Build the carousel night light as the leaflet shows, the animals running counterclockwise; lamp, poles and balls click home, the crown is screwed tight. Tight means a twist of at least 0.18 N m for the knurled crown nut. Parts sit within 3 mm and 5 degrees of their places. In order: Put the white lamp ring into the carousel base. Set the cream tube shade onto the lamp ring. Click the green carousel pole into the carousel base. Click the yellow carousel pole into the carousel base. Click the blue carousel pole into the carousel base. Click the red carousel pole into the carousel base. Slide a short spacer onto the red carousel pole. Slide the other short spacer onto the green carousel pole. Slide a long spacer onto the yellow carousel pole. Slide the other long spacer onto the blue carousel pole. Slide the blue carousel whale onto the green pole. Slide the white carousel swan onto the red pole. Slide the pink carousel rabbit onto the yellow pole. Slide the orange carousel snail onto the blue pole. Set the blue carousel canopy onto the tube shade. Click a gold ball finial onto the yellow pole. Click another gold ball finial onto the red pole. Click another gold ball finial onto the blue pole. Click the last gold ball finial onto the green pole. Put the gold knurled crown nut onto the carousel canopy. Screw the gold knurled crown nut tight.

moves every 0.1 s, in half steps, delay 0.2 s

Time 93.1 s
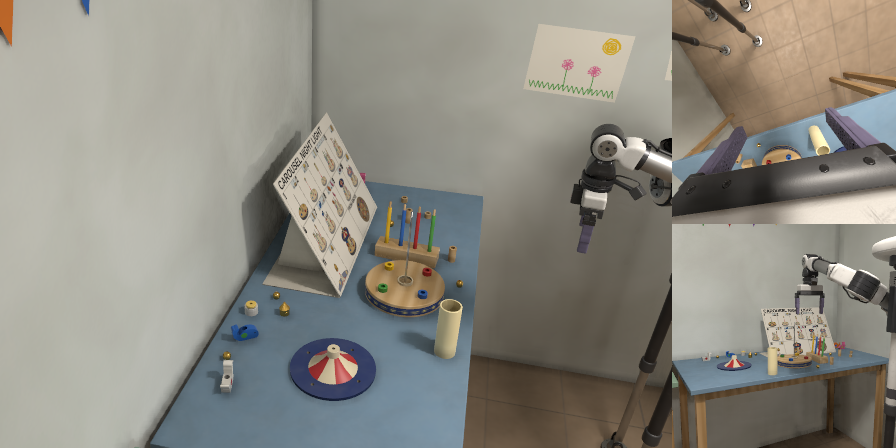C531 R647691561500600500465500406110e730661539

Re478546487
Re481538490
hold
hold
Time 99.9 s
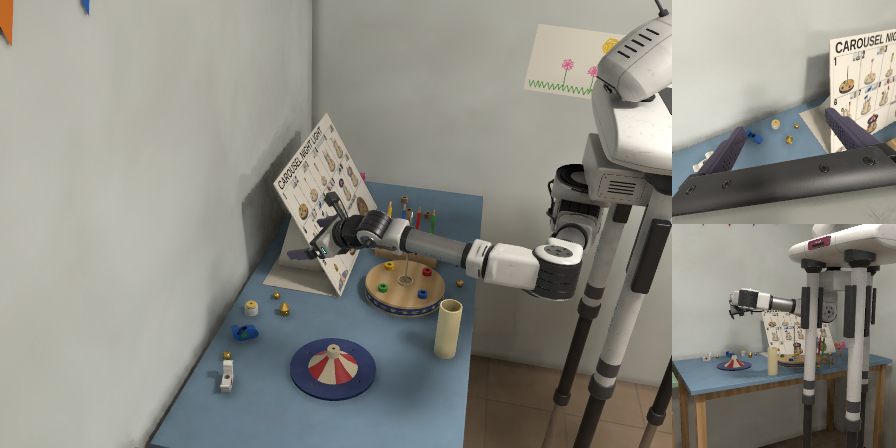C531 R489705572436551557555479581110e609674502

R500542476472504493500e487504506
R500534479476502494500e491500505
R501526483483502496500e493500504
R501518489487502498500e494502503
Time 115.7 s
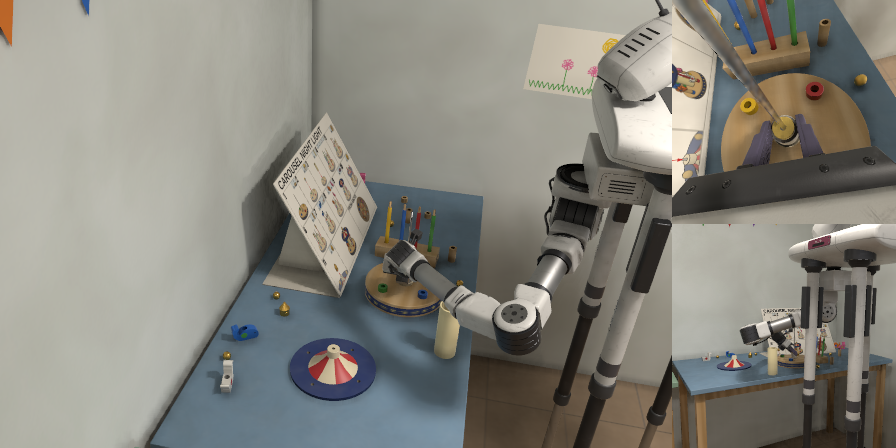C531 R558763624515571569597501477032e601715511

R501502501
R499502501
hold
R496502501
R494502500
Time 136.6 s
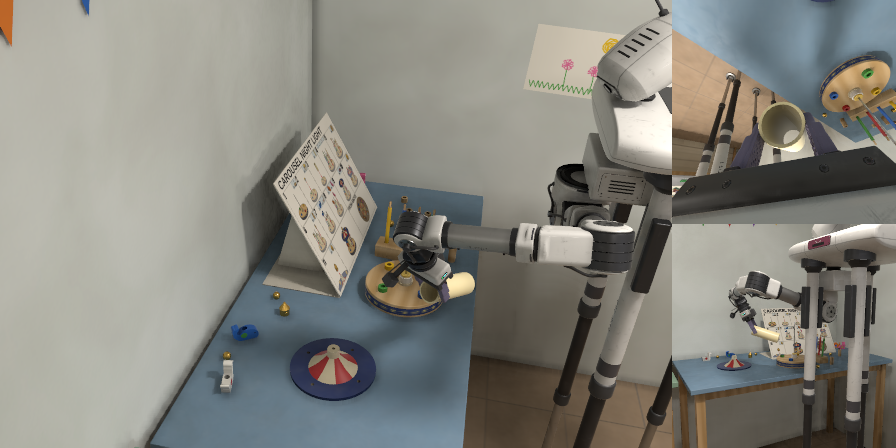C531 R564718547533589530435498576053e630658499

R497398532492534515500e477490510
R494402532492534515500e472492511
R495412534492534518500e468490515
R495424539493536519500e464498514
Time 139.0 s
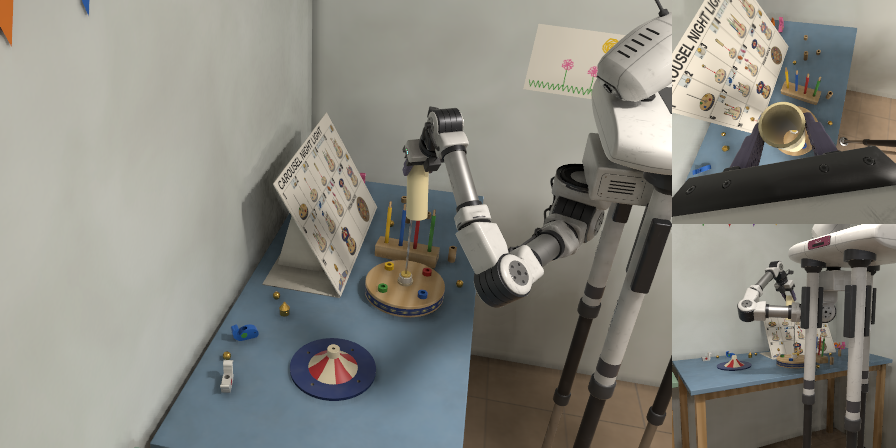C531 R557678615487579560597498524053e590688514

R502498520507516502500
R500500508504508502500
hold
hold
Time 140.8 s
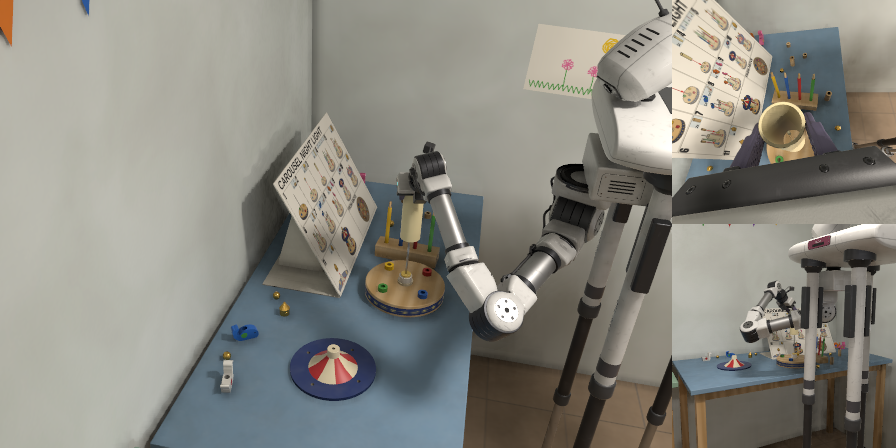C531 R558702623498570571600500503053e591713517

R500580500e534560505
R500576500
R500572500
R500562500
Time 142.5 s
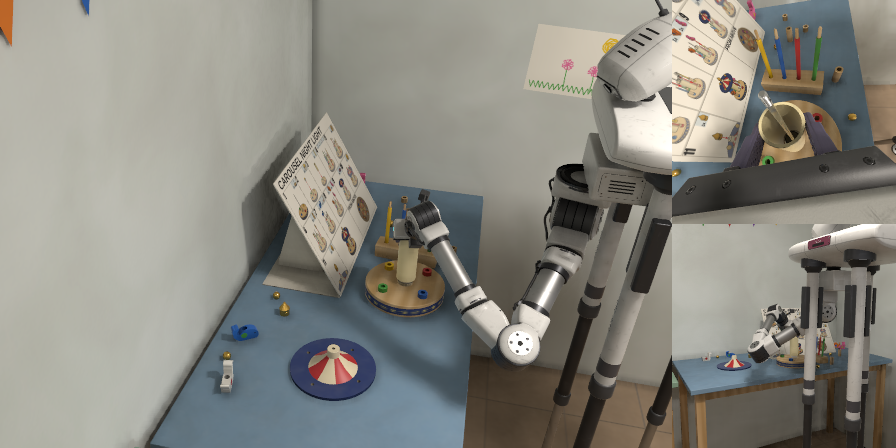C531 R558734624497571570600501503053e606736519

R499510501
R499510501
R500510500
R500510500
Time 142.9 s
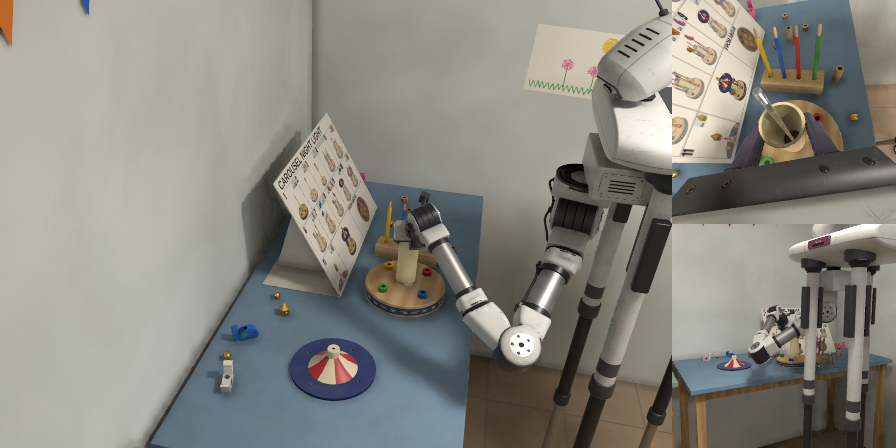C531 R558735624497571571600501503053e607737519

R500510500
R500510500
R500508500
hold
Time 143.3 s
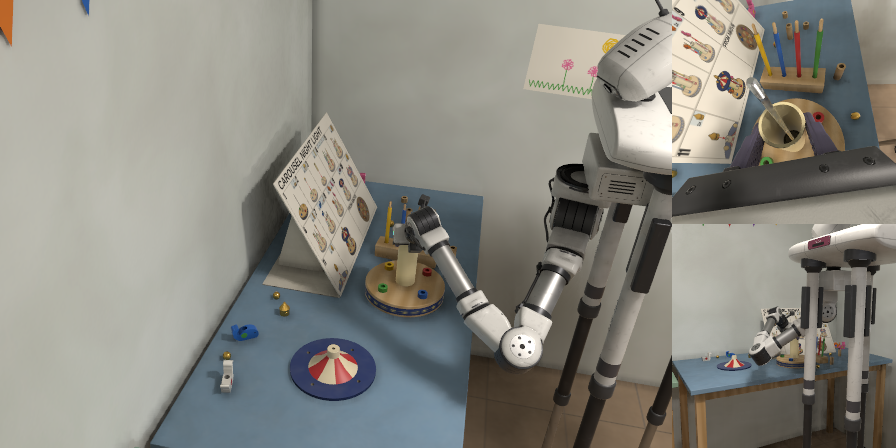C531 R558737624497571571600501503053e608739519

hold
R500502500
R500500500500500500513
hold
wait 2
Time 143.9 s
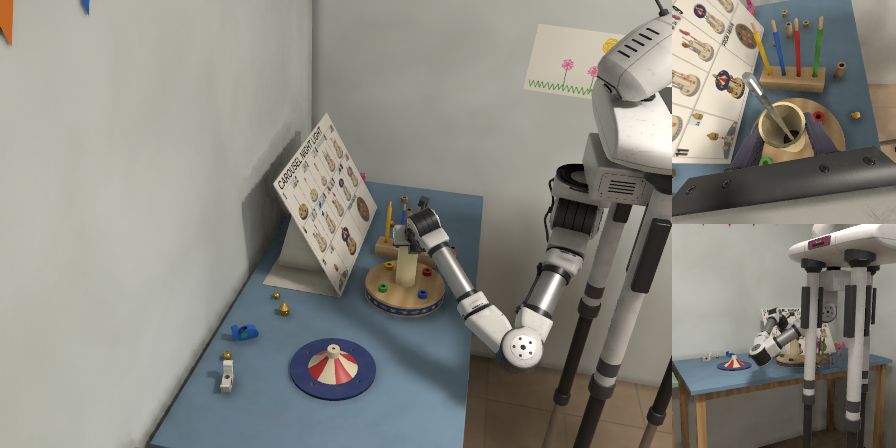C531 R558738624497570571600501503053e608739520

hold
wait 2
R500498497
R500496494
R501488489
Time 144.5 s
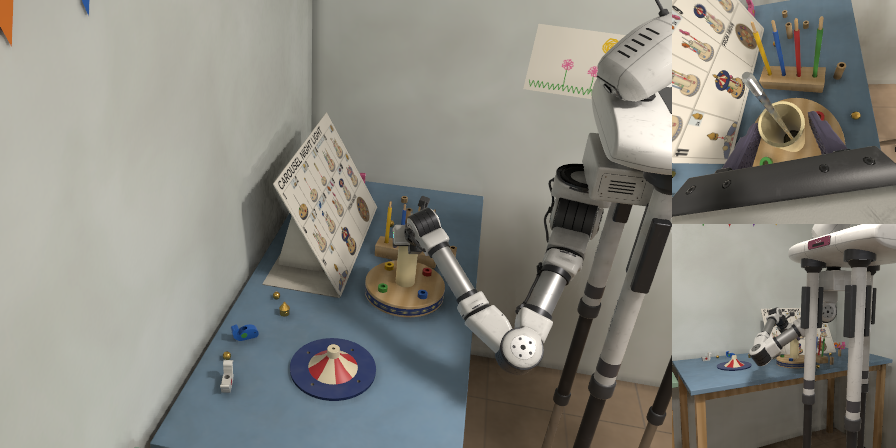C531 R558738624497570571600501503066e608739520

R501478483
R503464476497498500500
R504450475496498501500
R506438486493498501500
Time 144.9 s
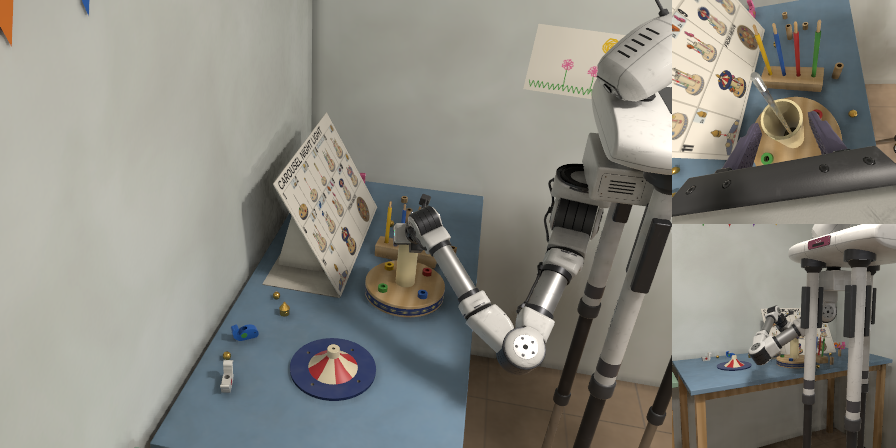C531 R558735621497571571600501503066e609738518

R508430500492496500500
R513424518487494498500
R517424533482492498468
R521438551476488497500
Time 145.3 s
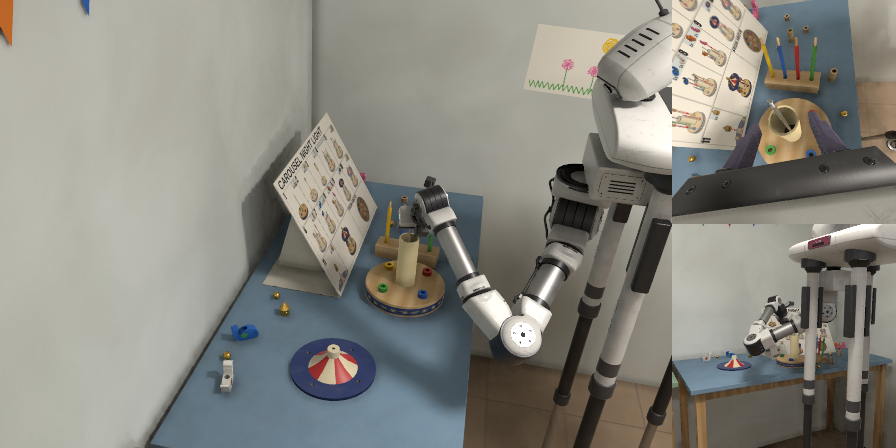C531 R559721619495575566600502506066e603727515

R528456564470486497500e405380553
R533478573466484495500e405378577
R534492577462482494500e408380599
R537500583459480494500e417380623
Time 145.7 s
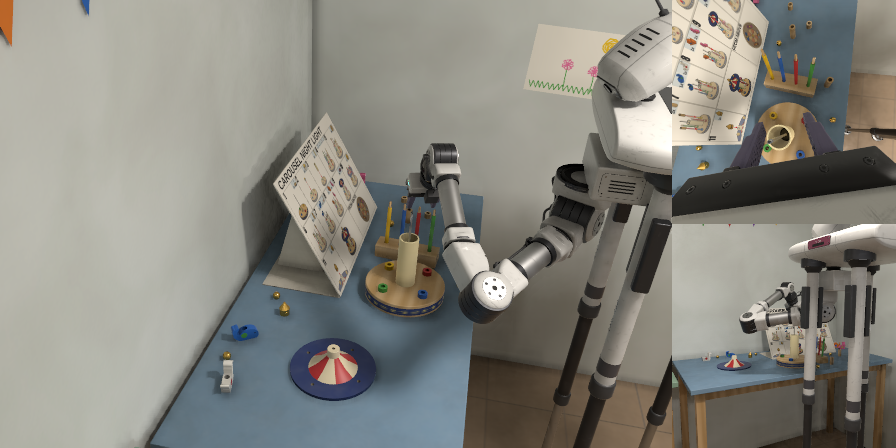C531 R564709631491586550599502515046e585703521

R541506587459480494500
R539514586461480492500
R537524577464482492500
R531540564468486494500
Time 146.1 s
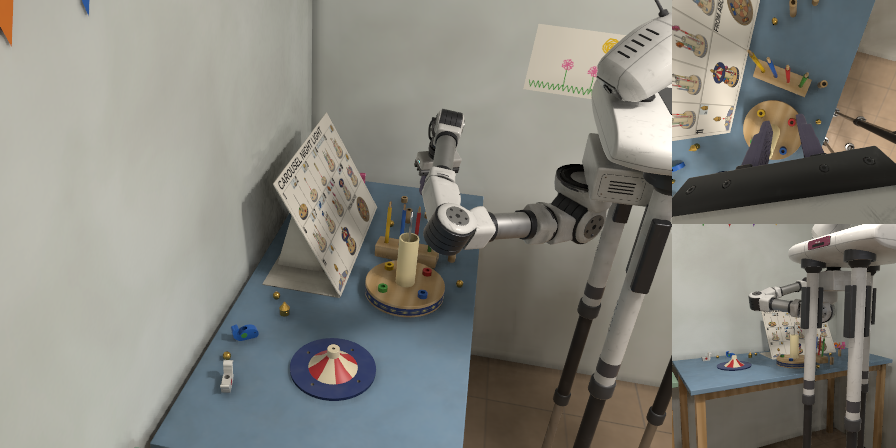C531 R572709649491597520596503528034e567678546

R524554551475488496500
R519568539482490495500
R517572531488494495500
R512560522492496497500
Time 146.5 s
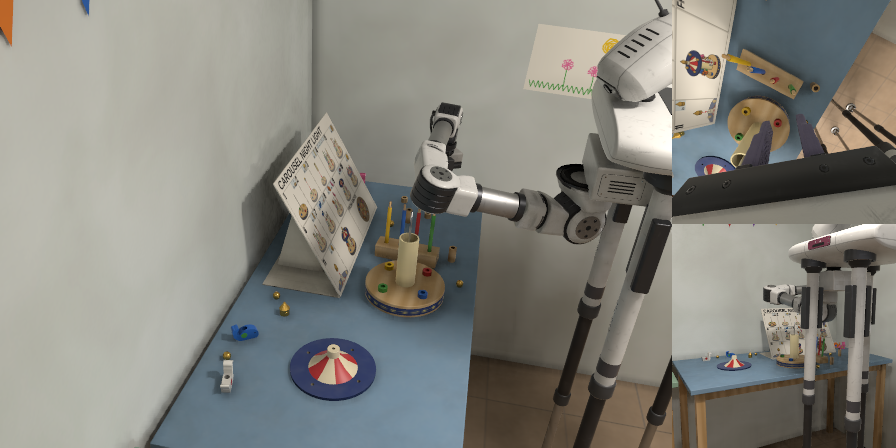C531 R578717660494600499593506537034e561668574

R508542515493496498500
R504524507
R501512504
hold
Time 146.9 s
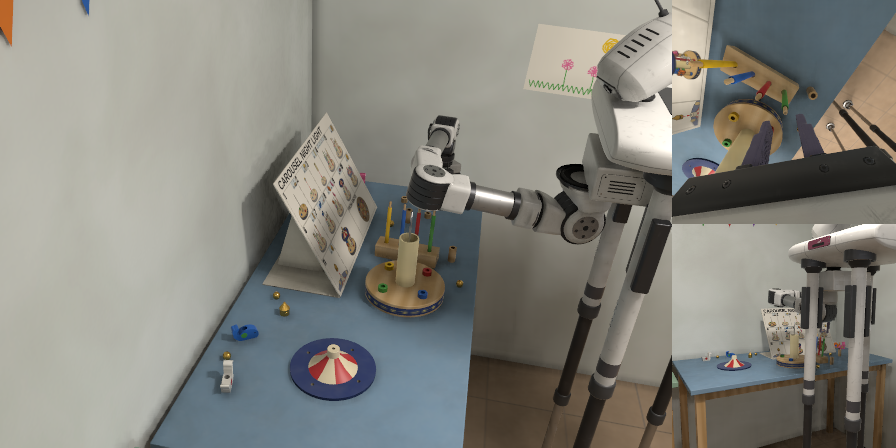C531 R581730666497599490591507540034e560672584

hold
R500500500
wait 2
R500502503
R500504503
R498516504
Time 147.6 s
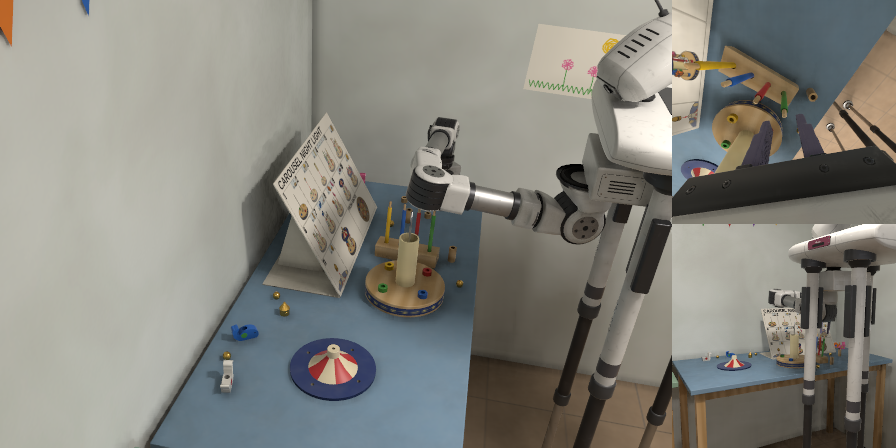C531 R581731666497600491591507540034e560673585

R497530503
R499540501
R499544499e496530498
R499544496
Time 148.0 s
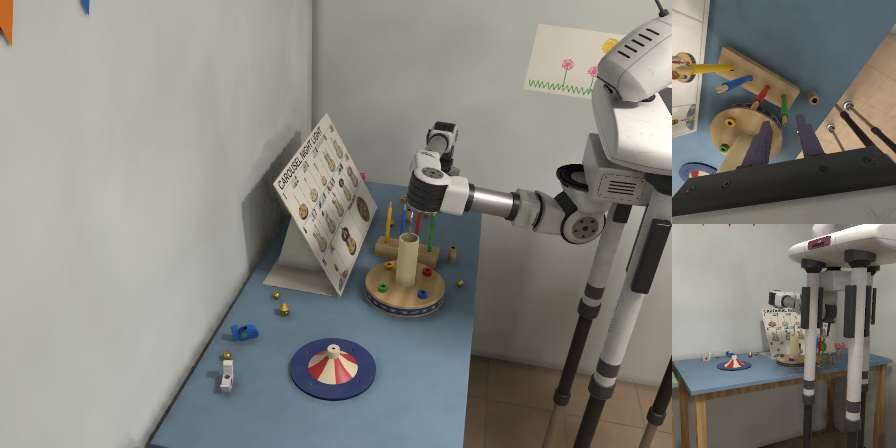C531 R580736667497599490591507540034e560675585

R499542496
R499532496
R500522497
R499512499
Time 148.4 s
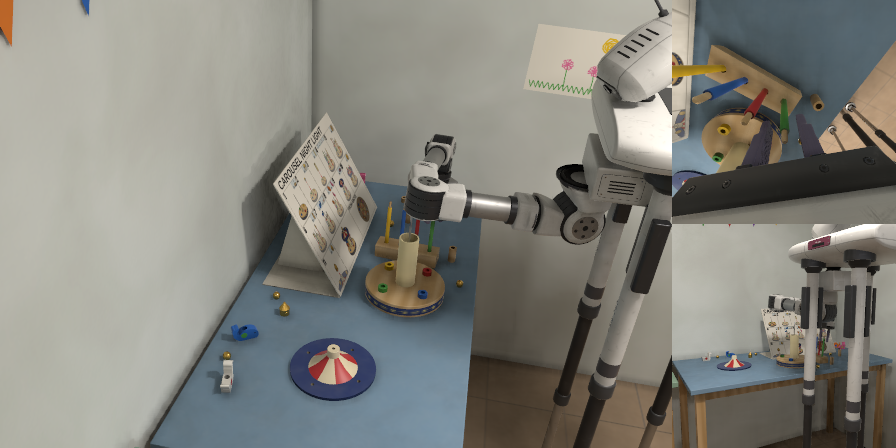C531 R580745666497599490591507540034e559680585

R500506500
R500502500
hold
R499500501500500500466
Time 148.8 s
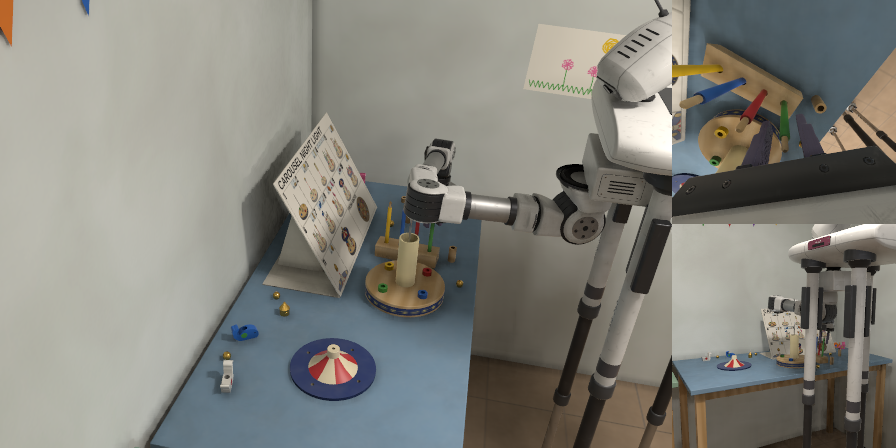C531 R580747666497599490591507540034e559682585

hold
R500500500
hold
hold
hold
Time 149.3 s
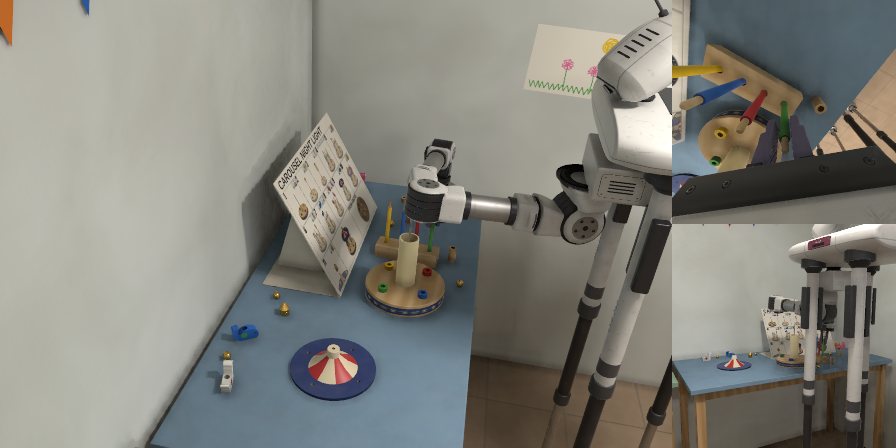C531 R580747666497599490591507540011e559682585

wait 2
R500498500
R500496500
R500490500
R501484501
R500470503
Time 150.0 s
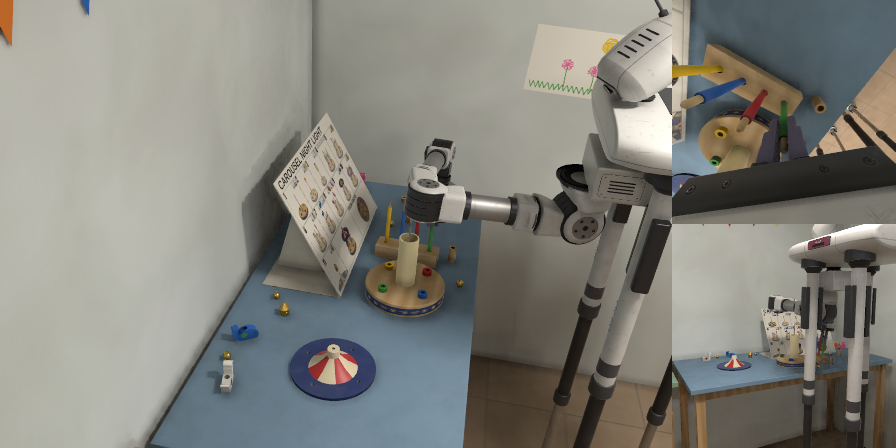C531 R580747666497599491591507540011e559682585

R501454504
R503438506
R503426506
R498418504
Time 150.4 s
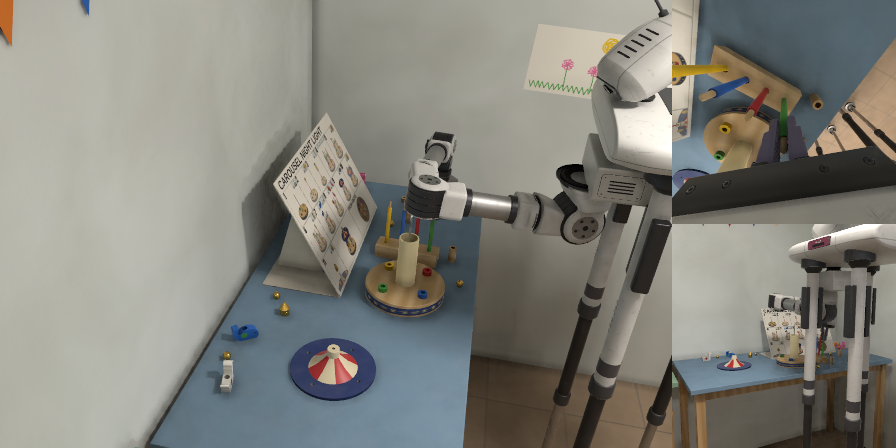C531 R580741667497600491591507540011e559678585

R493416501
R480426496
R467442490501498499500
R447460480501496499500
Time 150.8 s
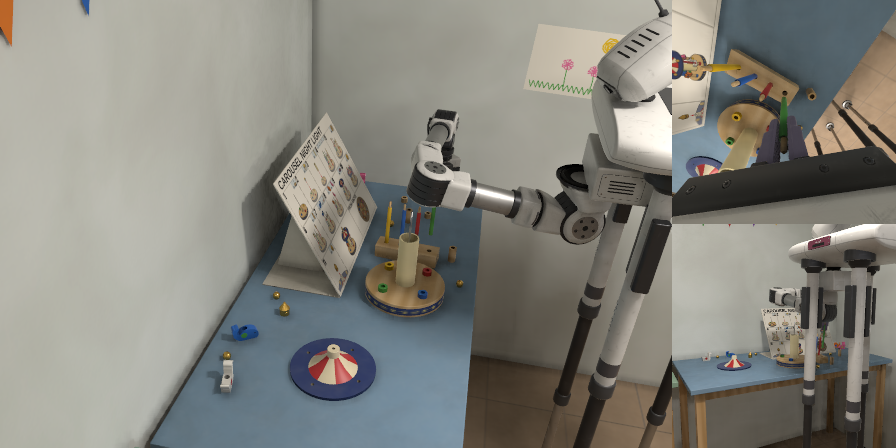C531 R580724667497600491591507540011e561670585

R429476469501496499500
R417488462503496500500e504492448
R413496451504496499500e509484438
R418500439504494499500e511488431
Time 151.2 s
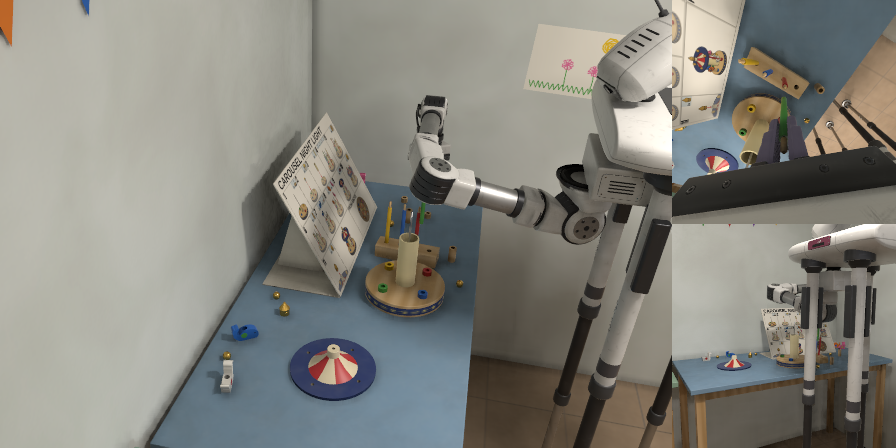C531 R569714663498600492590505542011e562666579

R427502431503494500500e509504430
R440506427503494500500
R453510424503494500500
R466520417504494499500
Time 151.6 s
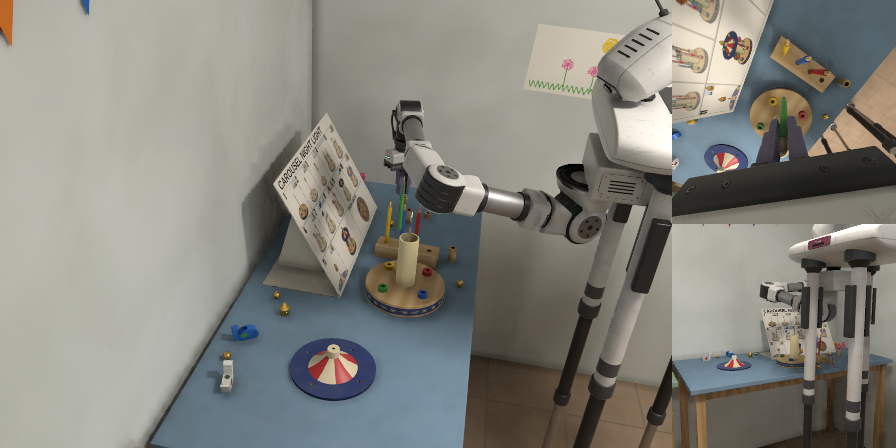C531 R552714651499600494589503546011e564665565

R476530414504496499500
R486540410503496500500
R496544412503496500500
R503544419503496500500
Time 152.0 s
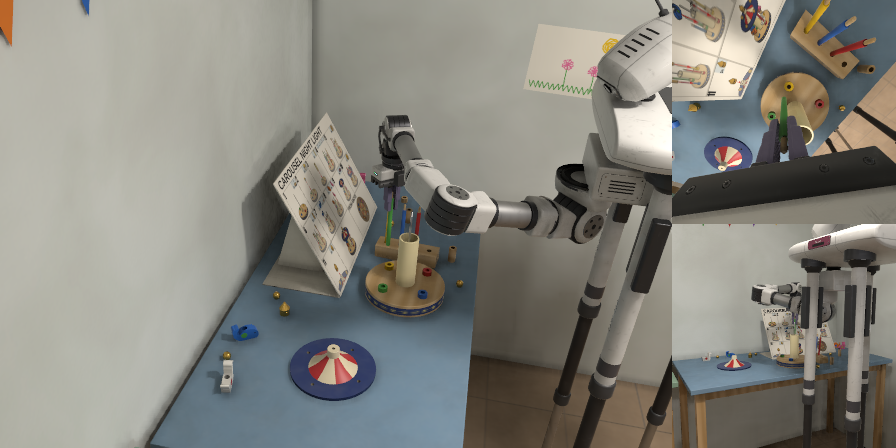C531 R545717636500600497587502549011e568669548

R507540427501496499500
R507530445
R506520462500498500500
R505512479
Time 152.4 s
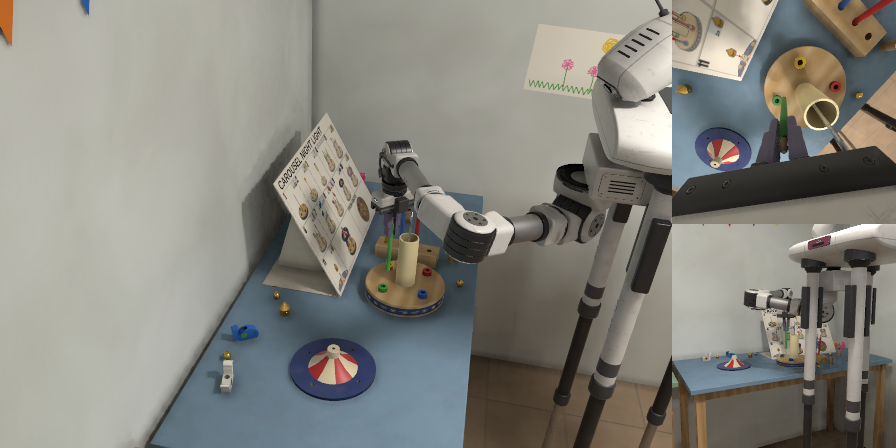C531 R544726617500600500586500552011e575675532

R501506489
hold
hold
R500500500
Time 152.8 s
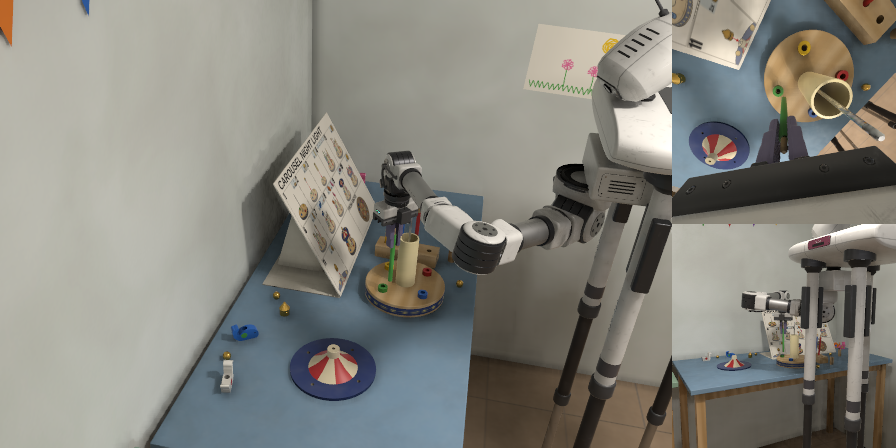C531 R545730610500600500585500553011e579677527

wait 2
R499502501
R494506505
R487510509
R482514510
R484514509
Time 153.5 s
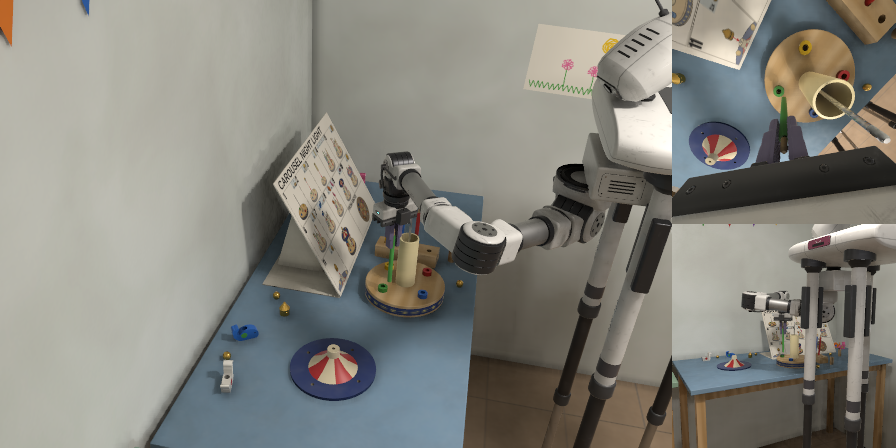C531 R545731610500600500585500553011e578677527

R488514508
R493512504
R499510501
R500510500
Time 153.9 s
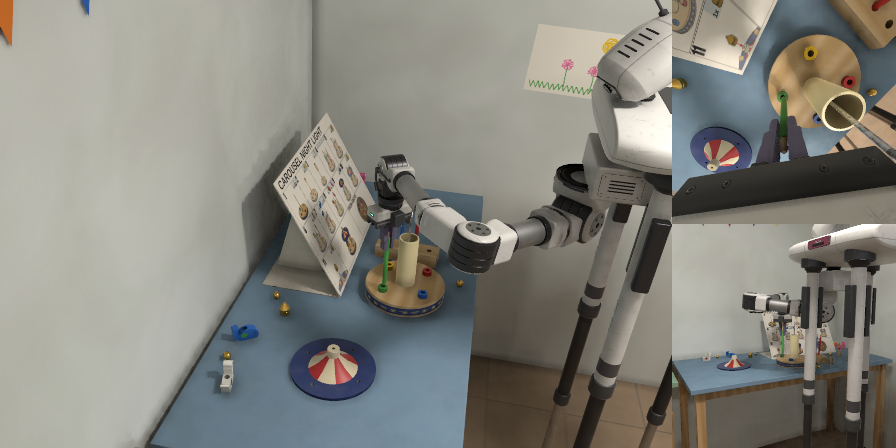C531 R541734612500600500585500553011e576678530

R500510500
R500512500
R500514500
R500518500
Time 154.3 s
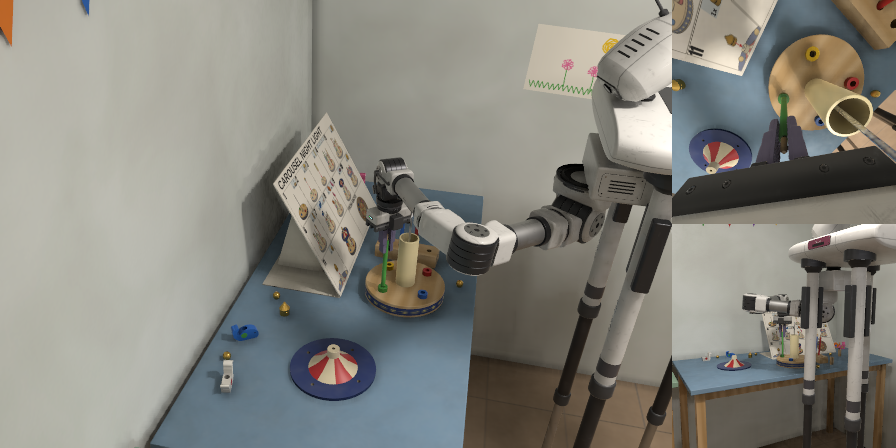C531 R541736612500600500585500553011e576680530

R500522500
R500526500
hold
hold
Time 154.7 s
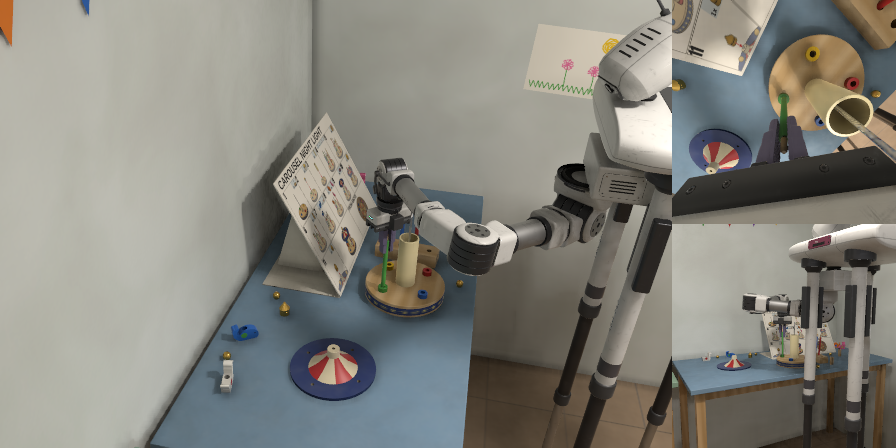C531 R541736612500600500585500553011e576680530

hold
R500516500
R500508500
R500502500
R500498497
R502502496
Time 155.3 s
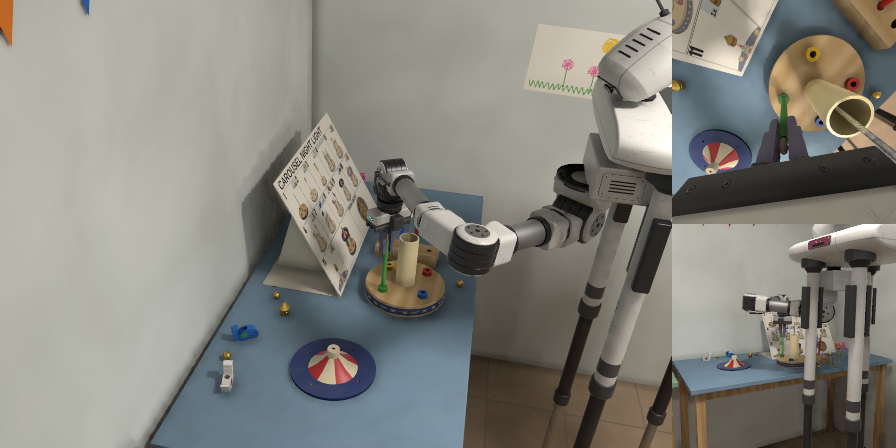C531 R541736612500600500585500553011e576680530

R501506499
R500512500
R500514500e497516503
R500512500e499510501
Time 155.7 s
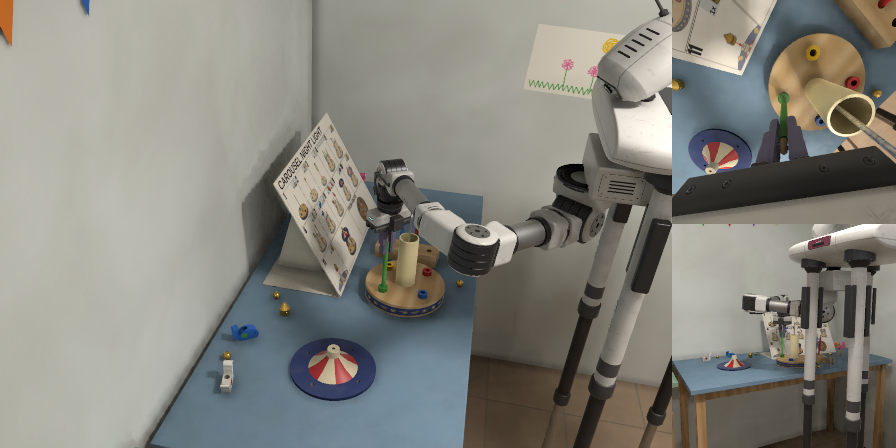C531 R541736612500600500585500553011e576680529

R500508500e499506501
hold
hold
hold
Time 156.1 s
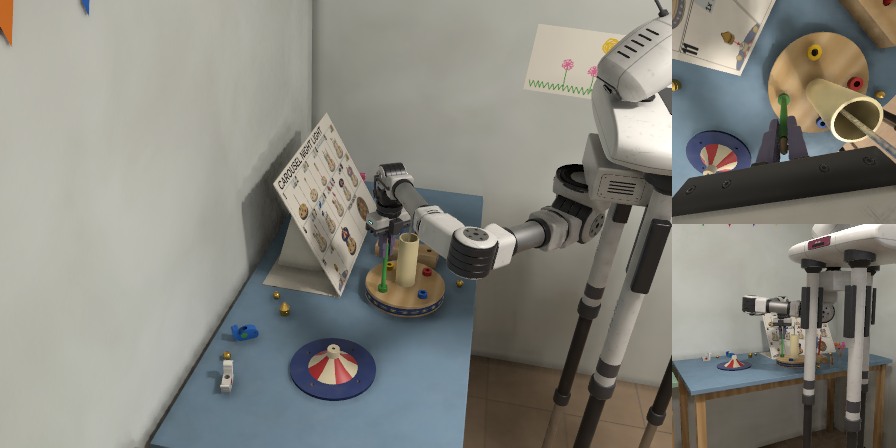C531 R541739612500600500585500553011e576682529

hold
R500504500
R500508500
R500514500
R500520500
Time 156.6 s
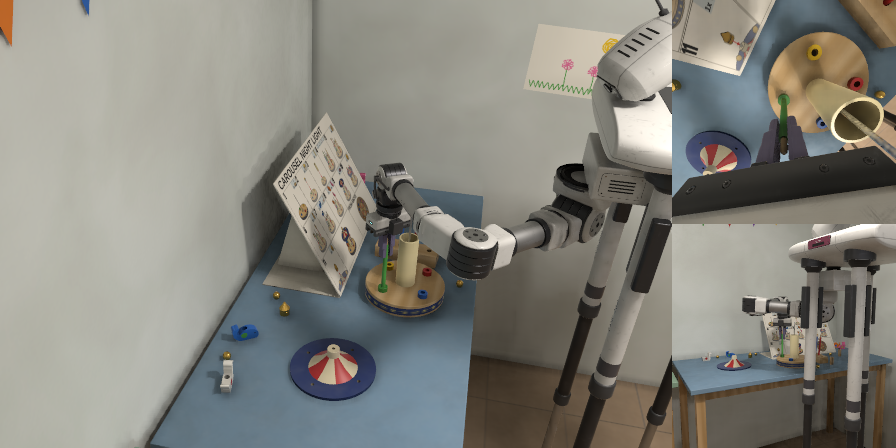C531 R541739612500600500585500553011e576682529

R500522500
R501520499
R501512499
R501504499
R501498499
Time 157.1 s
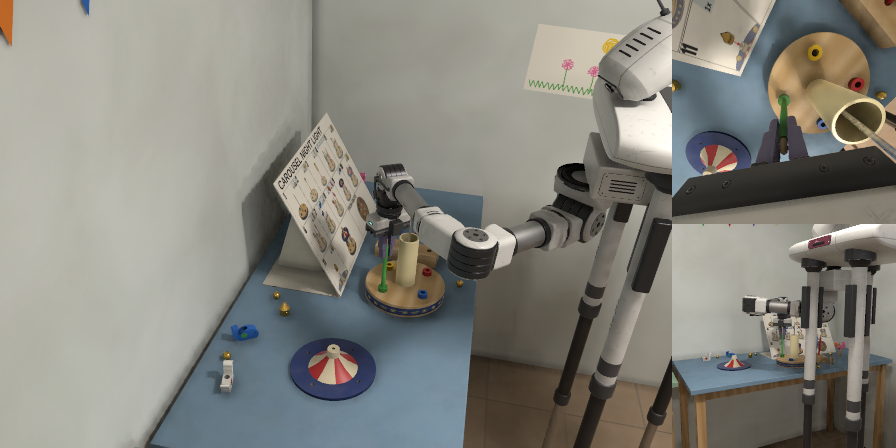C531 R541740612499600500585501553011e576682529

R501494499
R501492499
hold
hold
R501496499
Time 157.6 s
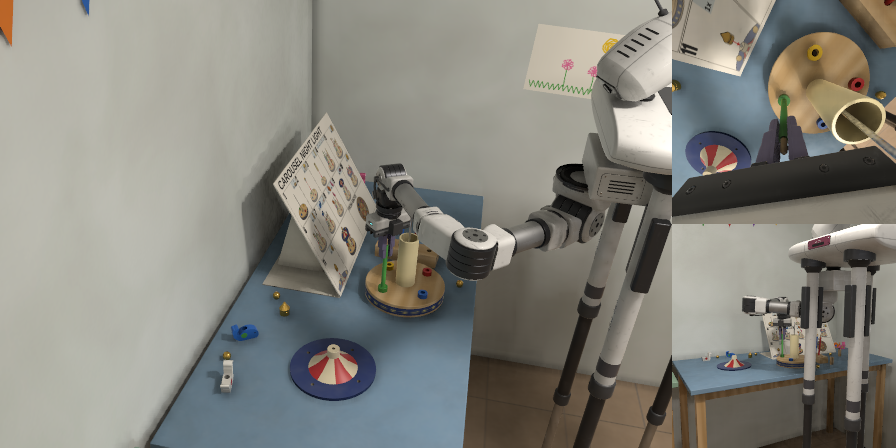C531 R541740612500600500585500553011e576682529

R501500499499500499513
hold
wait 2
R500500500500500500500
hold
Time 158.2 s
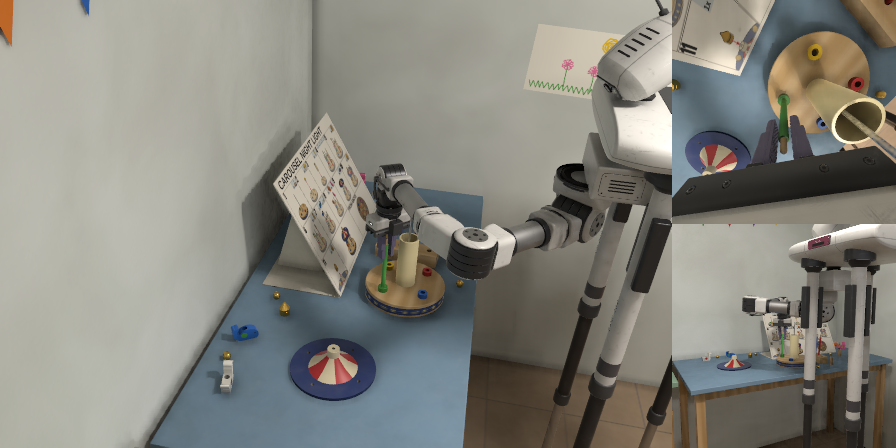C531 R541740612500600499585500553024e576682529

hold
R500498500
R500494500
R500484500
R500472500
R500454500
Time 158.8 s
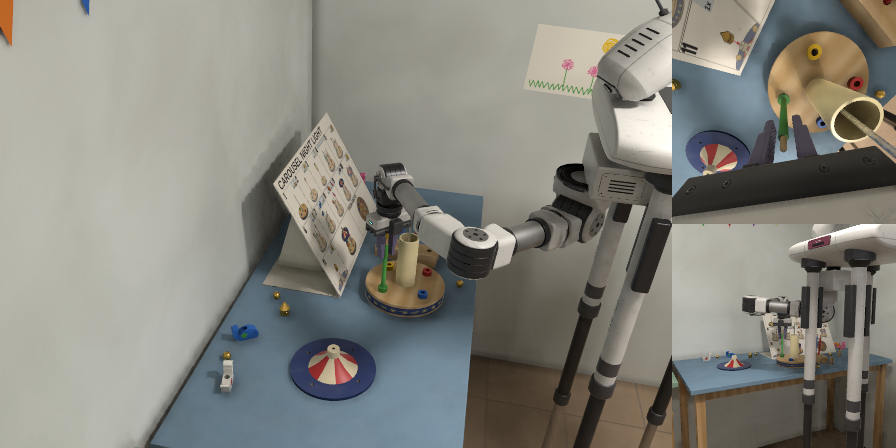C531 R541739612500600499585500553024e576682529

R501440501
R501436507
R502442517500500500510
R505456536497498500500
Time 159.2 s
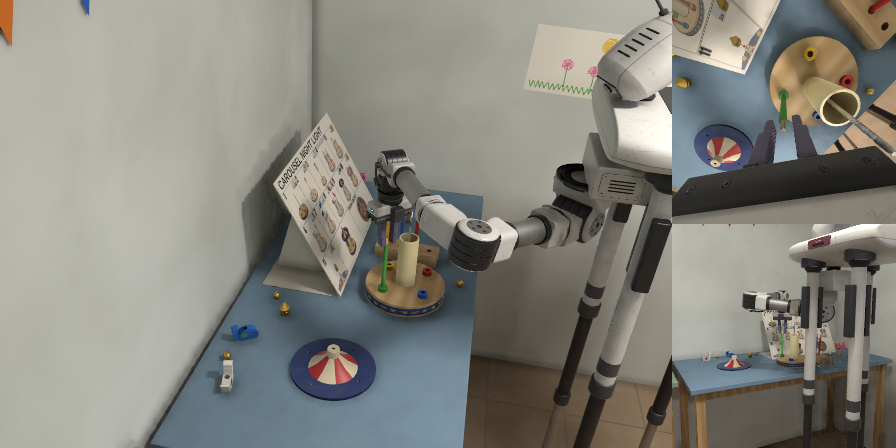C531 R541728612500600500585500553024e577677530

R506472554
R509492576497496500500
R511508590497494503500
R513518596497494503500
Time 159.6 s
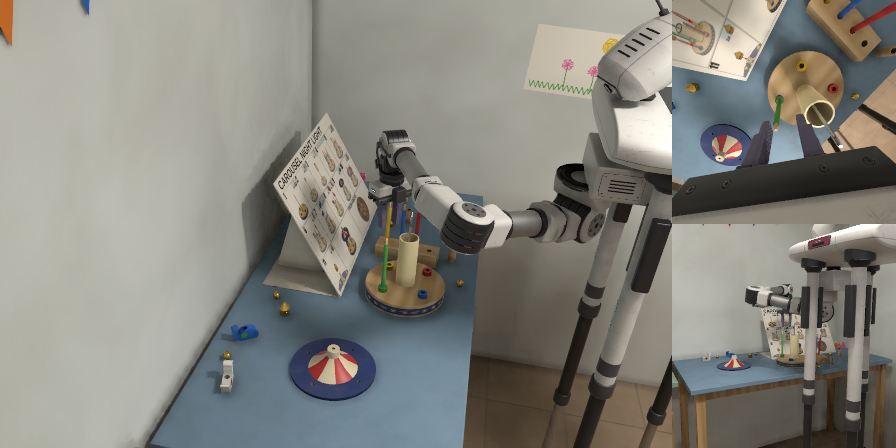C531 R542720619500600498584501554034e573671536

R512520597496494501500
R513522601496494501500e468508596
R513522604497494503500
R513522601499496501500
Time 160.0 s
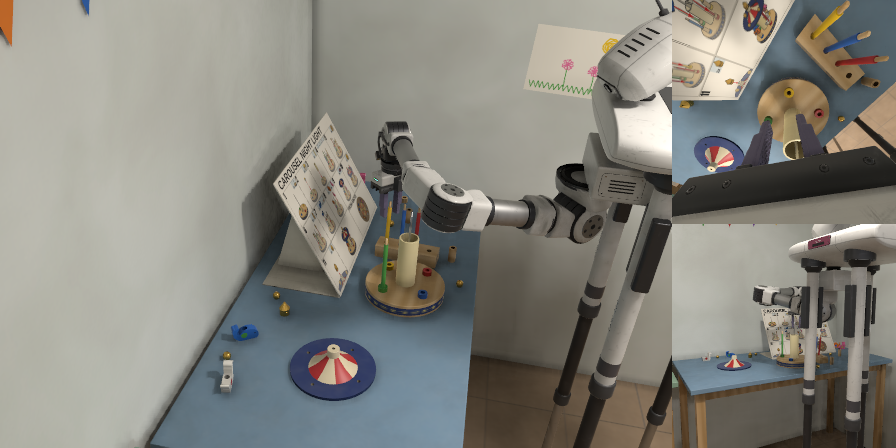C531 R545723642499600495582504558034e565669554

R513520596499496501500
R512520591497496503500
R511518584497494503500
R509514567
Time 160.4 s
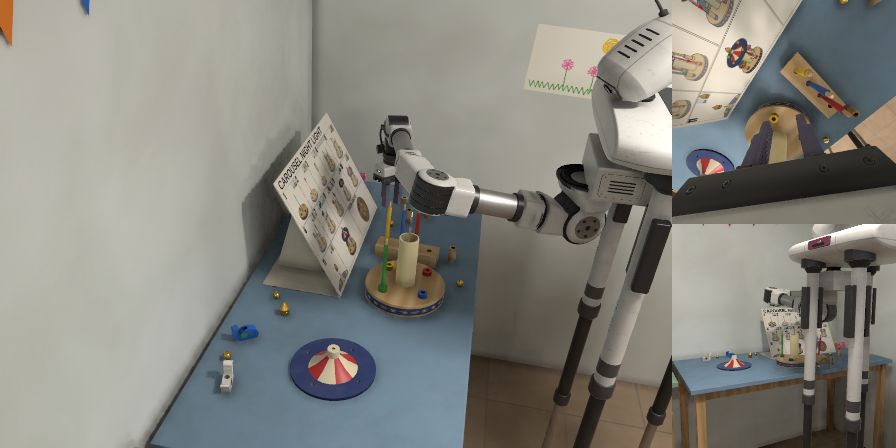C531 R547728663498600492579506561034e561671576

R506510546
R504506526500498500500
R501502513
R500500506
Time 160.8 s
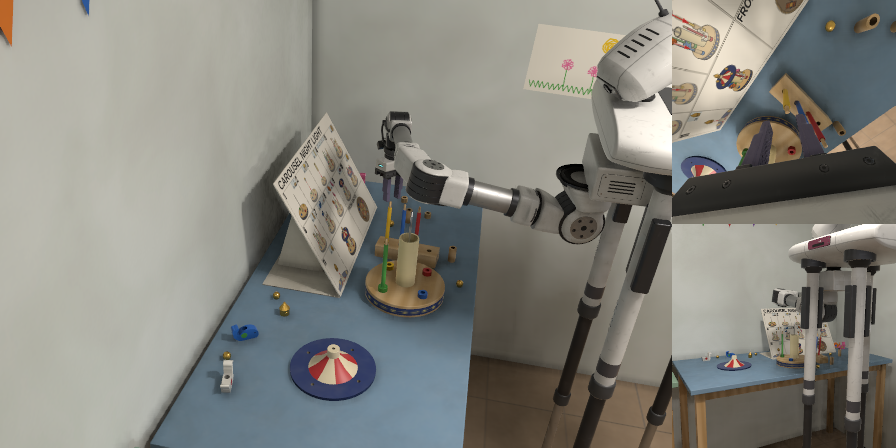C531 R549731676498600491578508562034e561672591

hold
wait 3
R499502501
R497504503
R496514504
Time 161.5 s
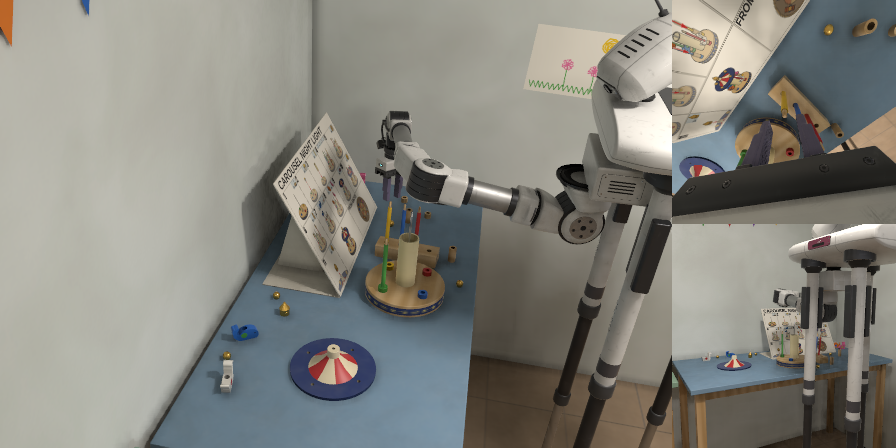C531 R549731677498600491577508563034e561673593

R496526504
R497540500
R499548496
R499548496
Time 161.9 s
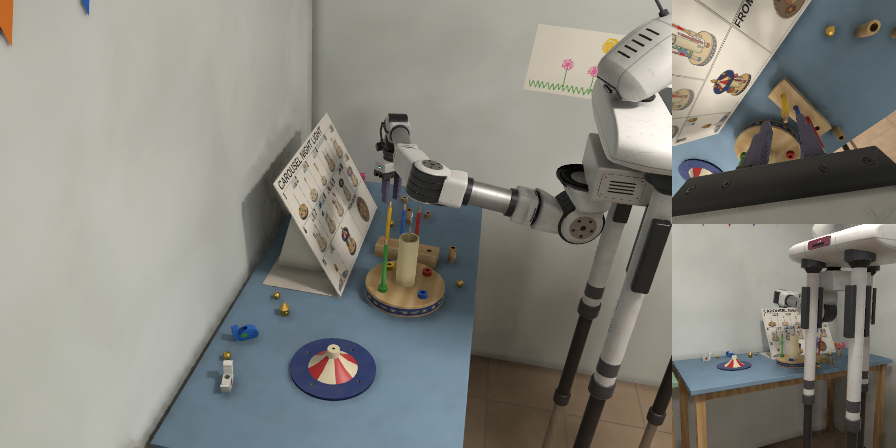C531 R548734678498600491577507563034e561674594

R497544497
R499534496
R500522497
R499510499
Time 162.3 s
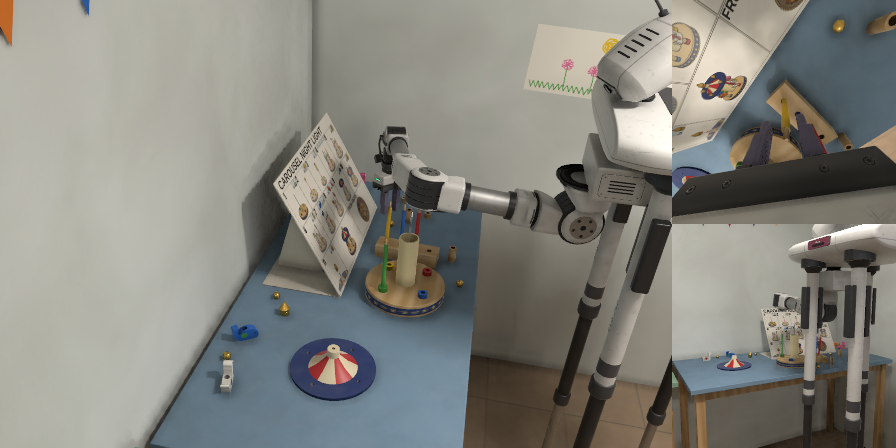C531 R548744677498600491577508563034e560679593

R500504500
hold
R500500500500500500466
hold
